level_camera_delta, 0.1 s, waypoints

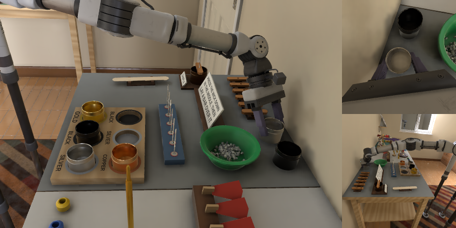R 304 497 661, 31 82 -48, -84 -1 -55, 58. Base. Camera 529, 3 57 82, 100 -5 0

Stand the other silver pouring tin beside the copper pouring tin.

R500499500500500500497 B500500500
